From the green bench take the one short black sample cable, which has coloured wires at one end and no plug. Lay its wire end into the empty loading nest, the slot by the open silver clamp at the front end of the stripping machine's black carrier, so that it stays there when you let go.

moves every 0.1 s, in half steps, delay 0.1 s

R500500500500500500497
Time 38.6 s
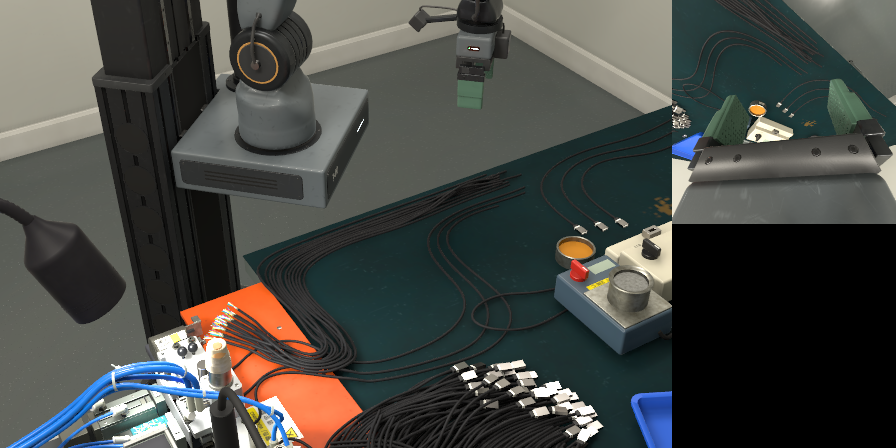C537 R550685590499600500529500596094e478602619

R501502496500508500500
R503508488500518500491
R505514477500530500500
R506518468500542500494
R508520462500550500500
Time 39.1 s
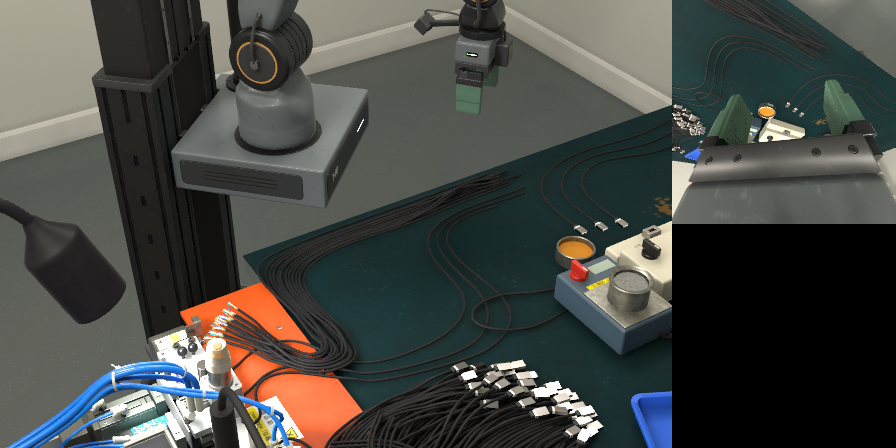C537 R550687586499600500544500590081e480602618

R509522461500554500494
R508524458500558500500
R508526458500558500493
R508526458500558500500
R510524459498558499494
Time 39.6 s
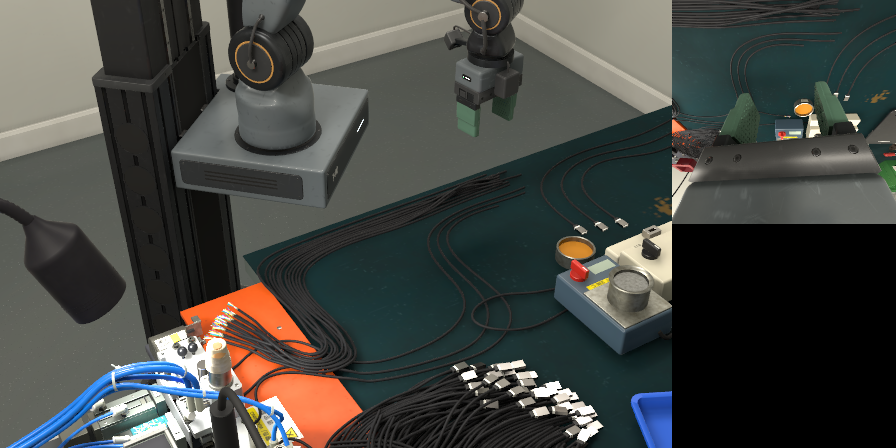C537 R553694576499600501582500557066e487604613

R508522458498558499500
R508524458500558500493
R510526456500558500500
R510526456498558499494
R508524458498558499500
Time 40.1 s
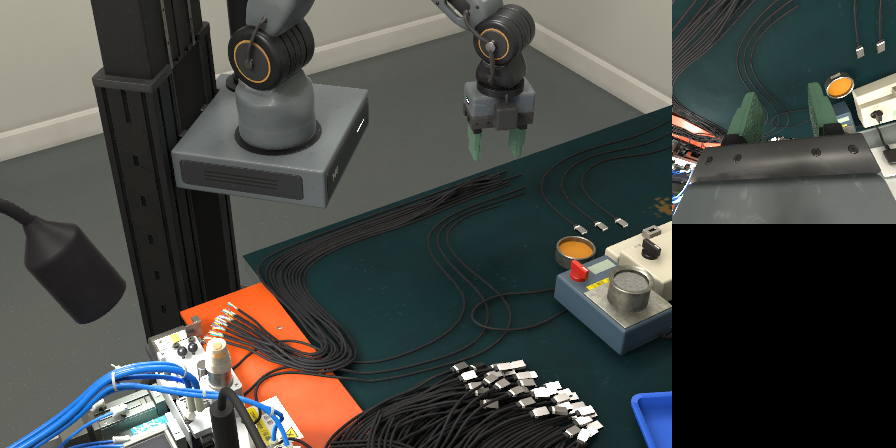C537 R555700564499600501600501507049e494608606

R508522458500558500494
R510524459500558500500
R510524459500558500493
R508524458498556499500
R508524458498556499494
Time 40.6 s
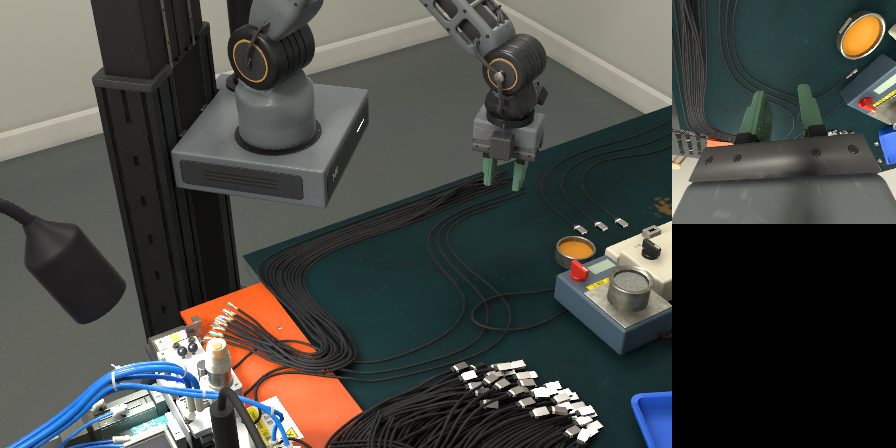C537 R558706553499600501590501456033e500612599

R508526458500558500500
R510528456500558500493
R510532452500558500500
R511536447498558499496
R512540446498556499500
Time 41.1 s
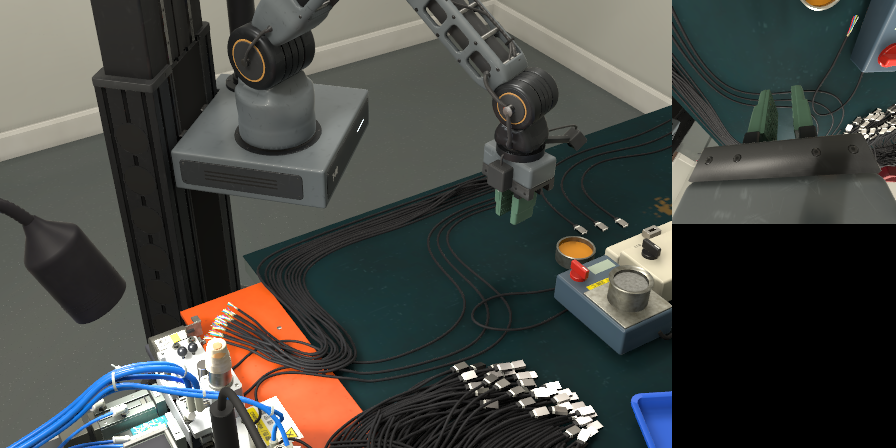C537 R560714542499600501555501416016e505619590

R511544447498552499500
R511546450500544500500
R510548452500536500500
R508544458498526499500
R507538467498518499500
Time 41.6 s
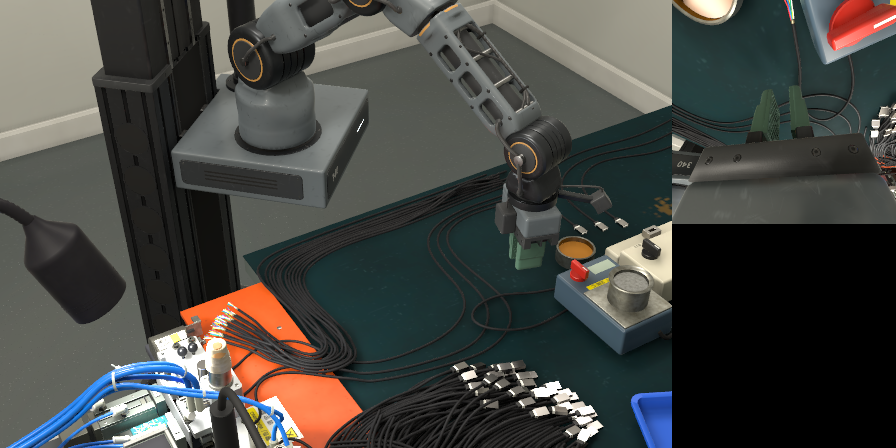C537 R563726528499600501517501401016e511631580

R505524477
R502510489500504500500
hold
hold
R500500500500500500497
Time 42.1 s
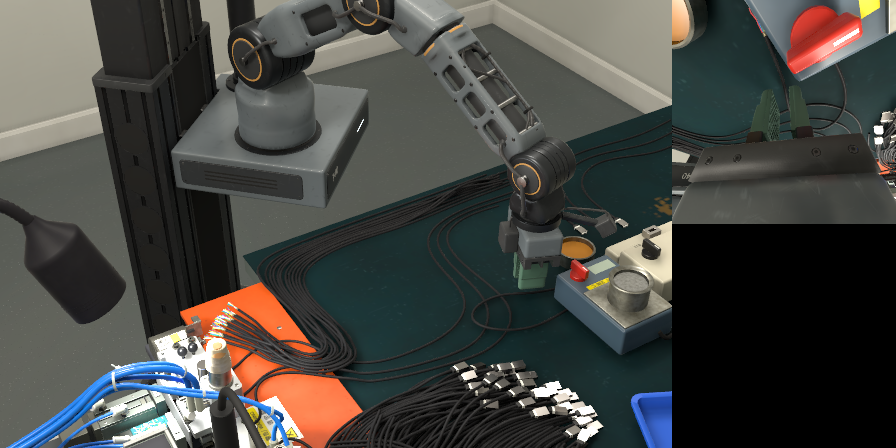C537 R564730524500600500510500401016e513636576

R500502500500498500500
R500508500
R500512500498498499500
R500512500498498499500
R498510499500496500500
R498512499
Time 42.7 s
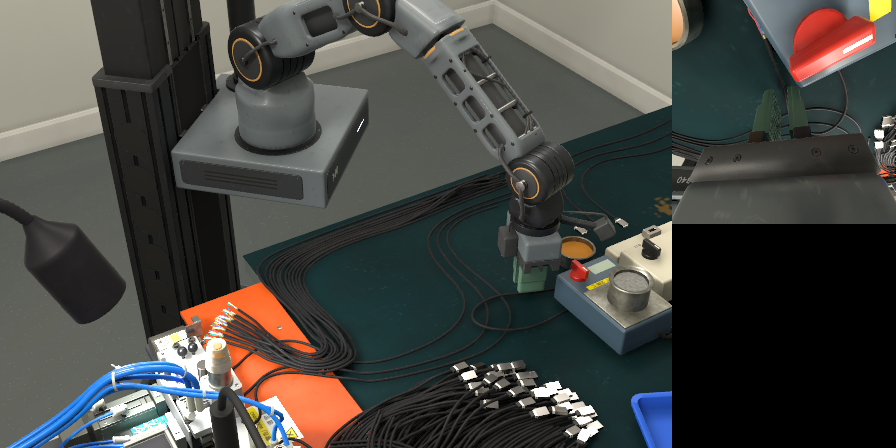C537 R564732524500600499512500401013e513637576

R498512499501498498500
R500512500
R500512500
R500510500
R500508500
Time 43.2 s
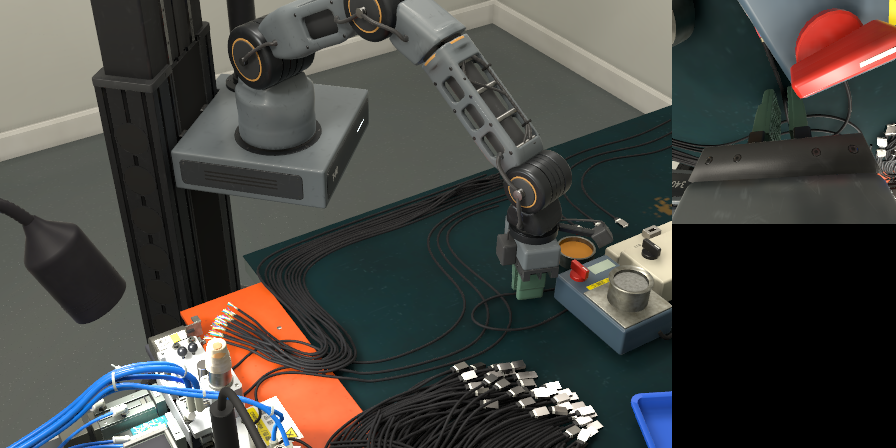C537 R563736524501600500514500401013e514639575

R500506500
R500506500
R500506500
R500506500
R500500500
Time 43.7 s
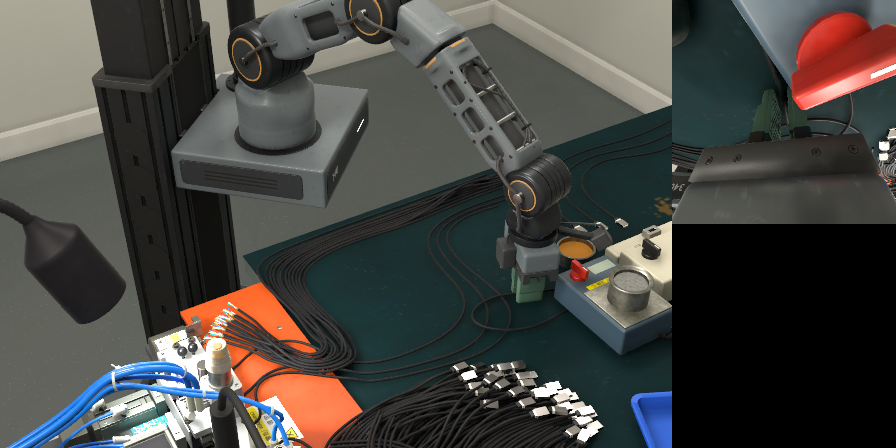C537 R563737524501600500514500401013e514640575

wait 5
R500500500500500500487
hold
hold
hold
hold
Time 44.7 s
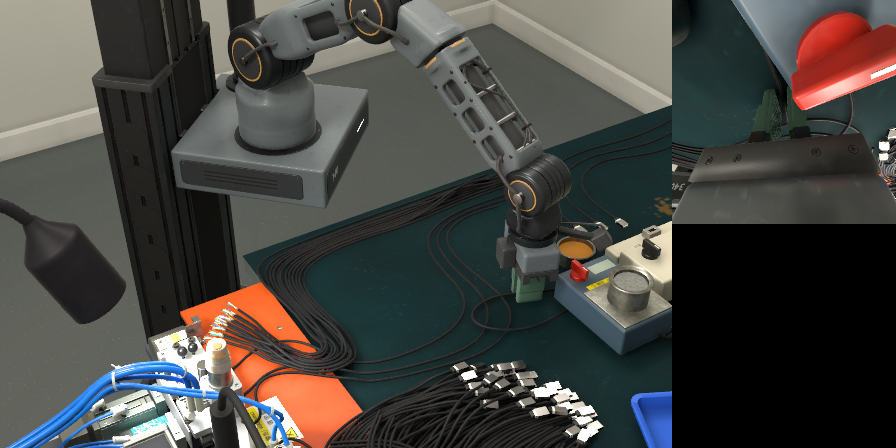C537 R563737524501600500514500401007e514640575

hold
hold
hold
R493478500500490500500
R485454497499480502500
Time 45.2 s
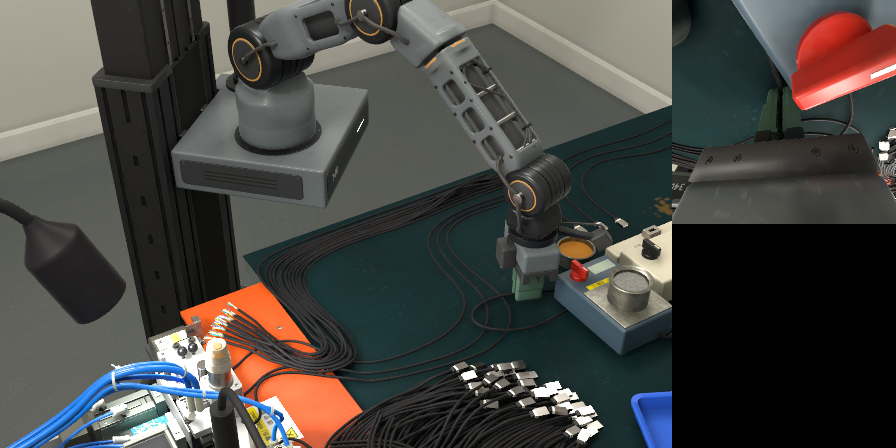C537 R563737524501600500514500401003e514640575

R474428495499470502500
R467420495499460502500
R461422494500450500500
R458434494499444502500
R457454493499442502500
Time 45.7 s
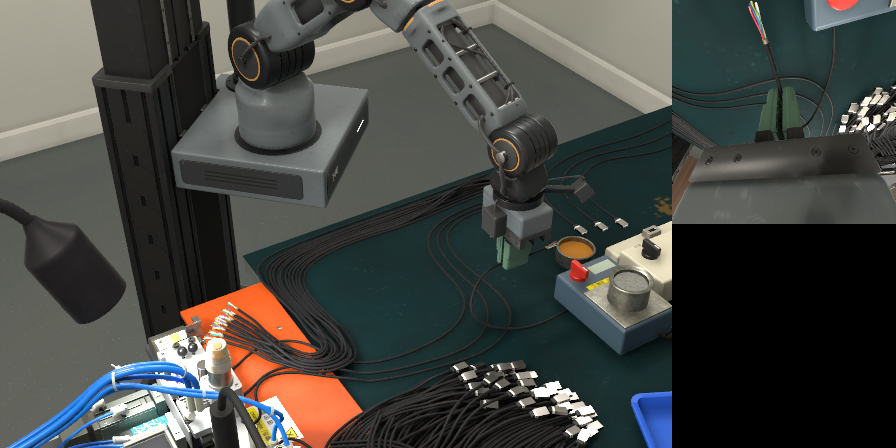C537 R555718523500600499548499412003e507629579

R458472494499442502500
R458488494499442502500
R457496496499440502500
R456500495497440501500
R457500493497440501500
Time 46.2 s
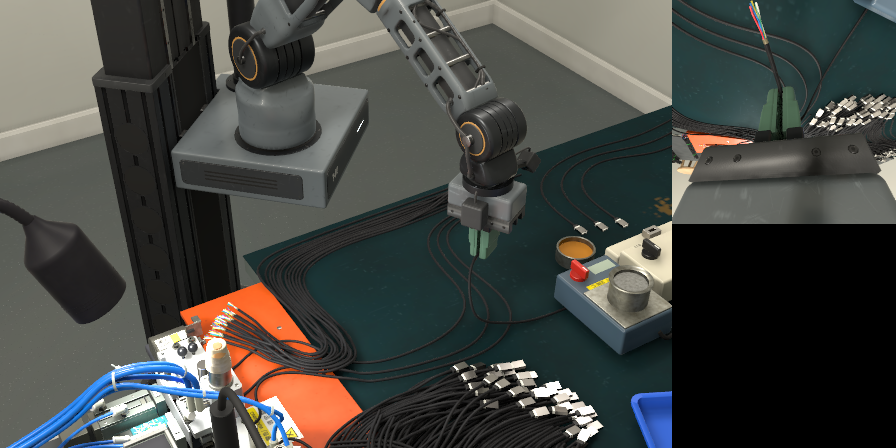C537 R544713521501600498586499449003e500622581

R458500494499442502500
R458500494499442502500
R457500496499442502500
R456500495497440501500
R458500494498440499500
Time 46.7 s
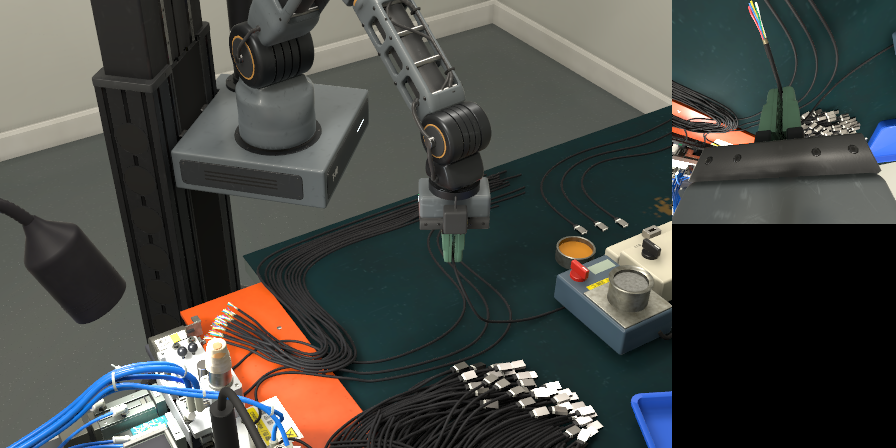C537 R533713520501600497600499500003e494618582

R457500496499442502500
R457500496499442502500
R458498494499442502500
R458500494499440502500
R457500496497440501500
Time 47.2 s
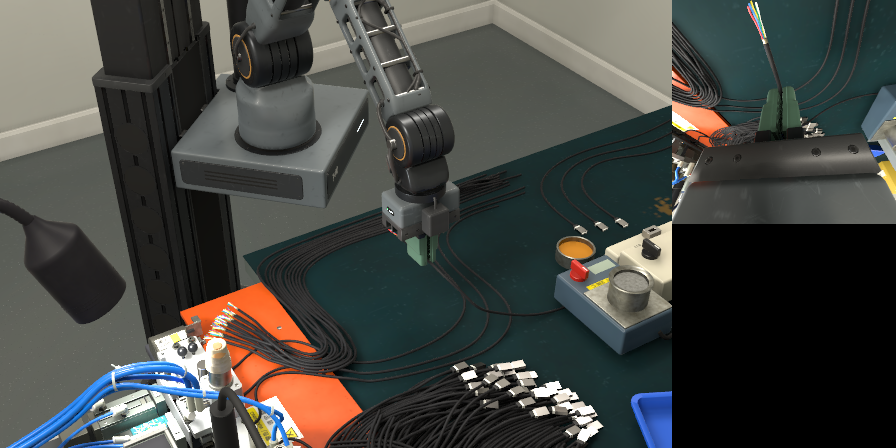C537 R522713519503600498586499551003e489616583

R456500495497440501500
R456500495497442501500
R460500495499444502500
R462500496499448502500
R467498495499454502500
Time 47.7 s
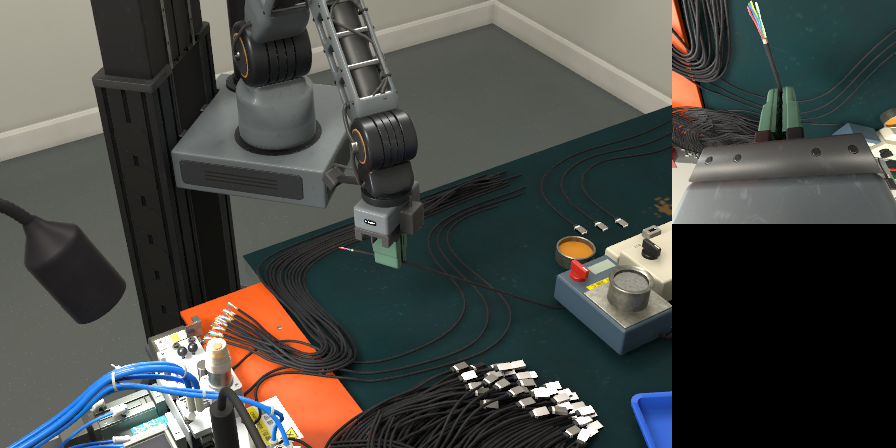C537 R511713517504600498548500588003e484614583

R471500497500460500500
R478500497500468500500
R482500498500478500500
R491498499500488500500
R497500501
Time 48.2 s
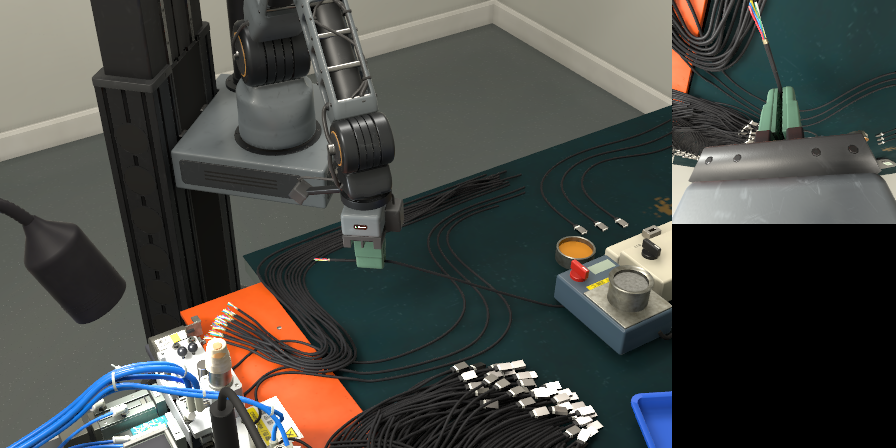C537 R505713517505600499521500598003e481614583

hold
hold
hold
hold
hold
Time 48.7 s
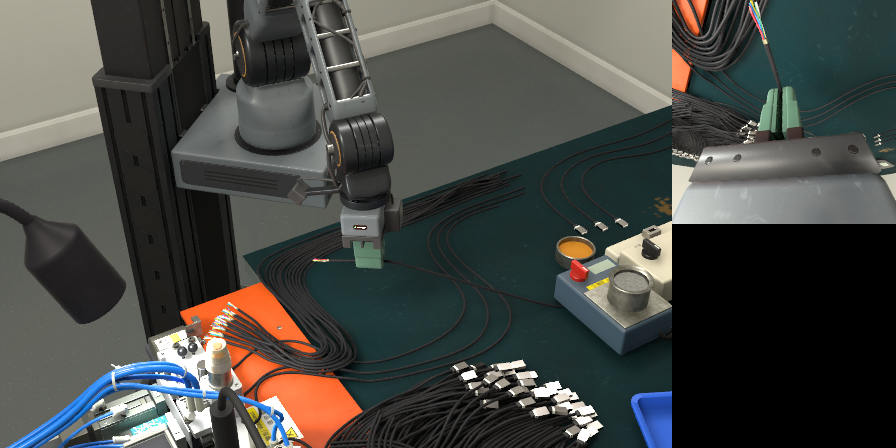C537 R505713517505600499520500598003e481613583

R485500497500492500500
R469502496500484500500
R453502495500476500500
R444504494498470499500
R435504493500466500500
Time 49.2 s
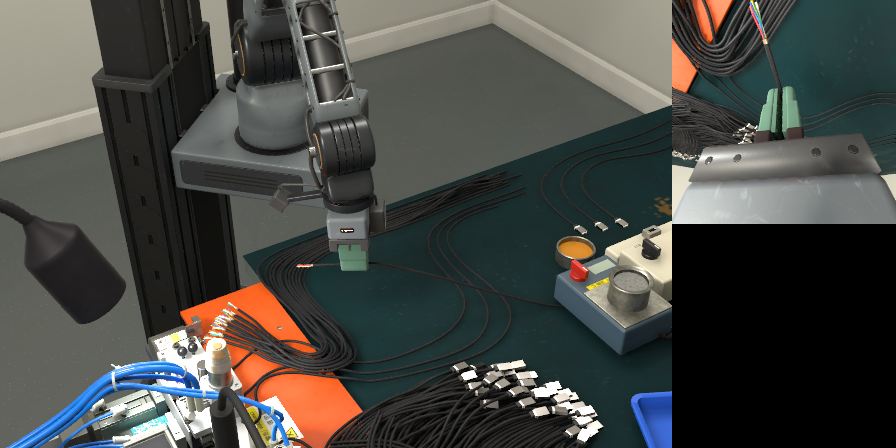C537 R498714516505600500507500600003e478613582

R431506493500462500500
R429508492500462500500
R427510491500462500500
R425514487500462500500
R424520481500462500500
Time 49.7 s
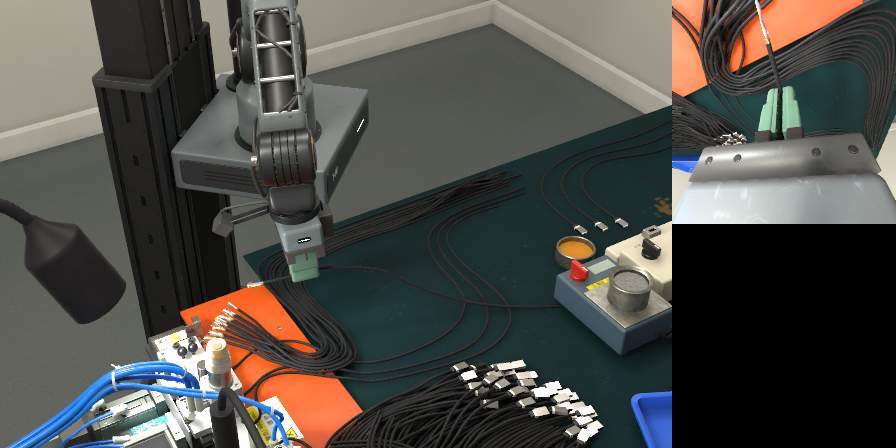C537 R479716514507600502473500596003e471614580

R421530475499470502500
R420536469499482502500
R429538470500490500500
R442536472500492500500
R456530476
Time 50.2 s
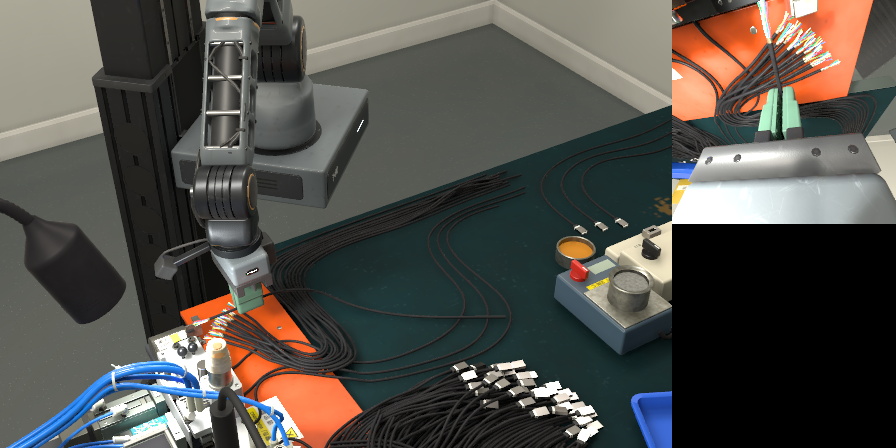C537 R460724507507600503454500589003e463620572

R466522483499496502500
R480512490
hold
hold
hold
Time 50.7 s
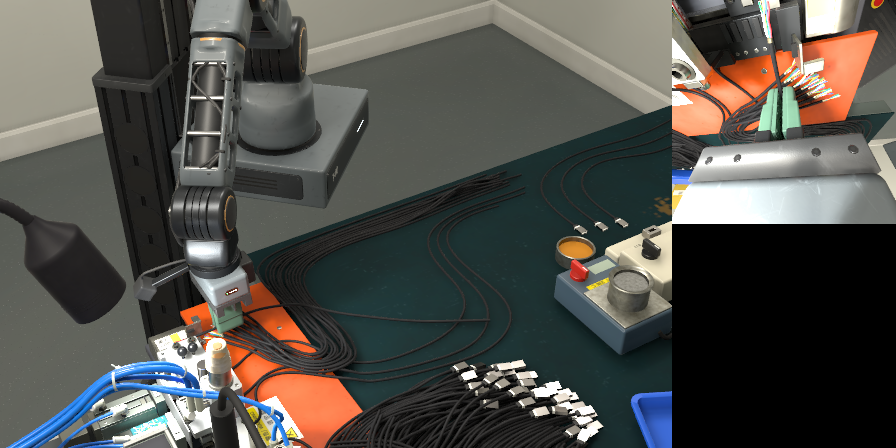C537 R454728504506600503452500588003e460625567

hold
R499500502
R496504502500498500500
R493506500
R493508500500496500500
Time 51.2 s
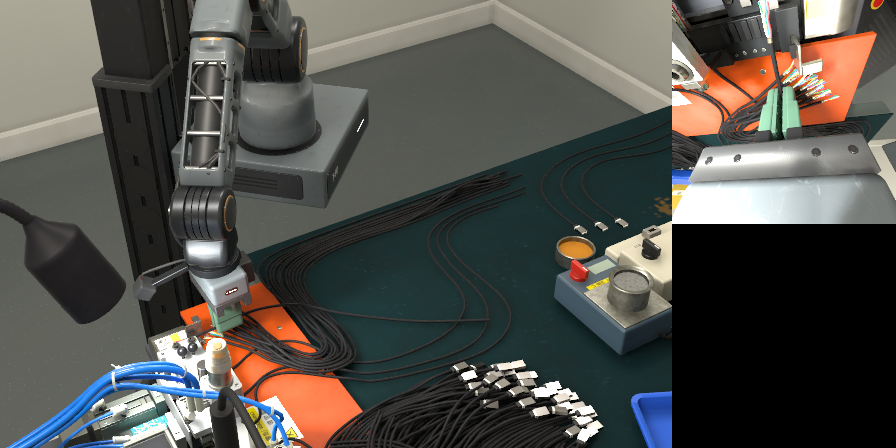C537 R453729504506600503451500587003e460625567

R493508500
R494510501499496502500
R494510501
R497510501
R499510502
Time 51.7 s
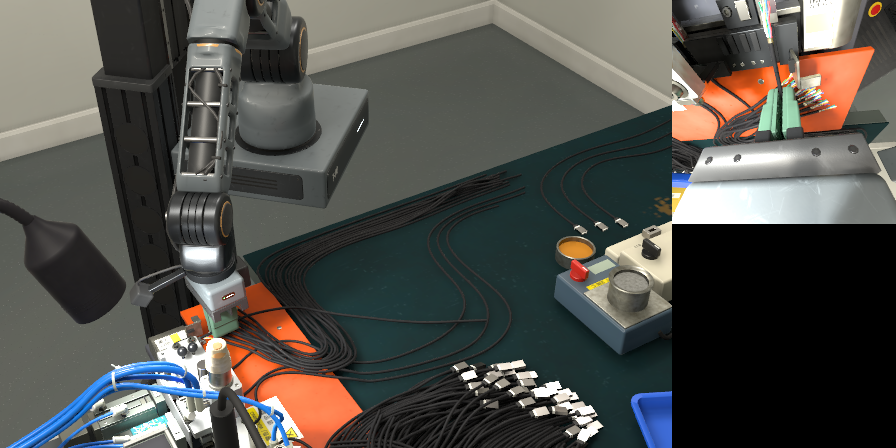C537 R452731504505600503449500586003e459626567

R500510500
R500510500
R500510500
R500508500
hold
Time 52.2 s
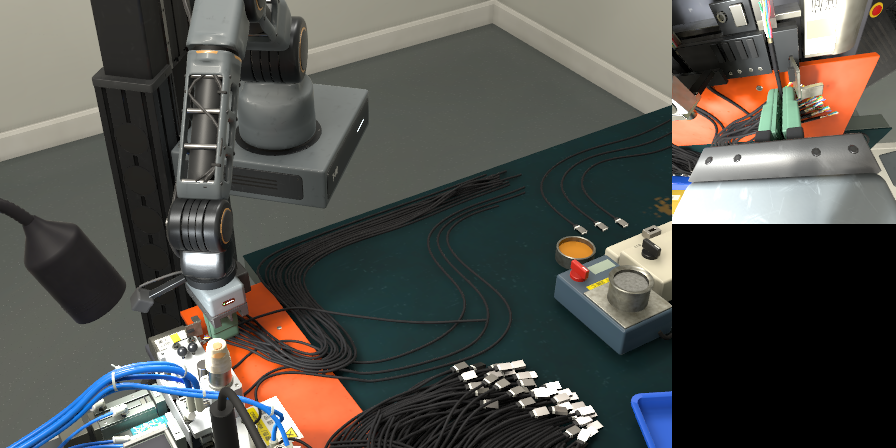C537 R452734504505600502449501586003e459627565

R500498500
hold
hold
hold
hold
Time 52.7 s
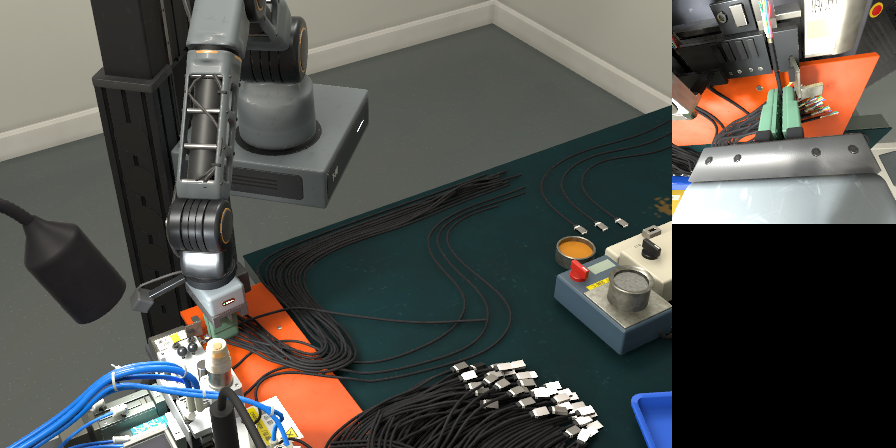C537 R451733504505600503449500586003e459627565

hold
hold
hold
R500500500500500500539
hold
hold
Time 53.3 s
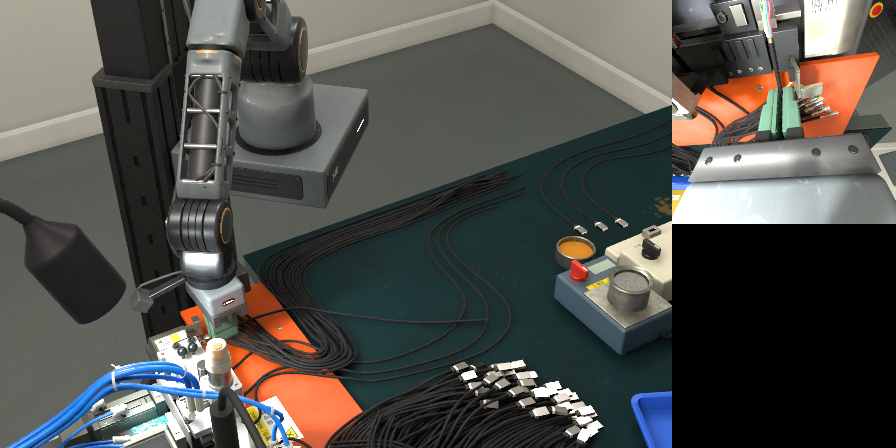C537 R451733504505600503449500586003e459627565

hold
hold
hold
hold
hold
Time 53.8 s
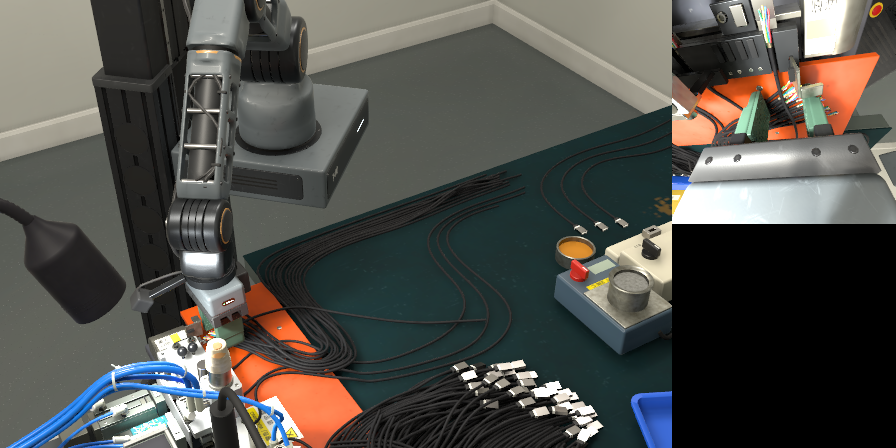C537 R451733504505600503449500586043e459627565

R502496501
R502488501
R503476502
R507464504
R512452508
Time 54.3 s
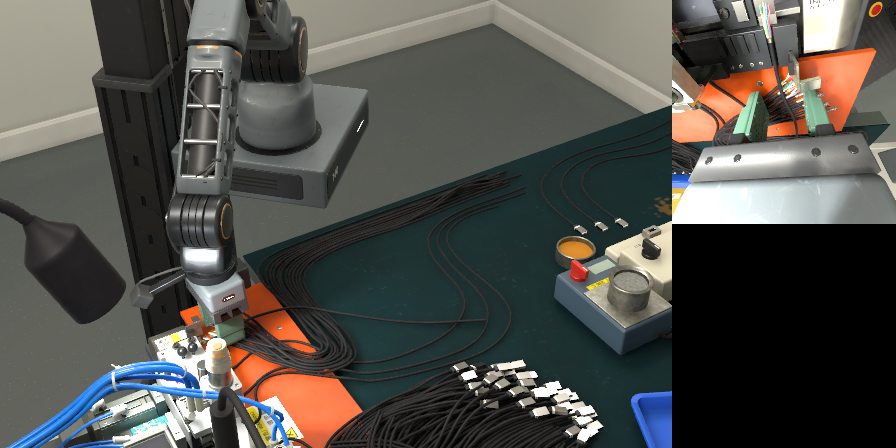C537 R452731504505600502449500586042e459626567

R514444507
R517440511
R517442511
R517448511
R516460508
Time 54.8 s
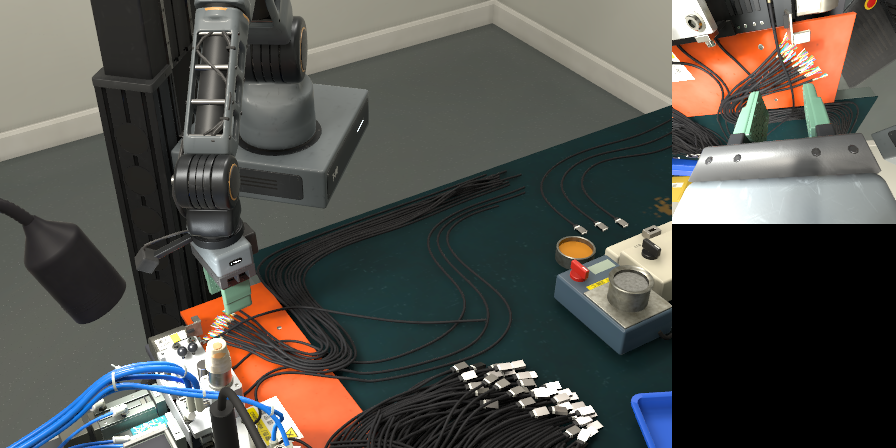C537 R456717506505600502449501586042e461618574

R513476506
R507490504
hold
hold
hold
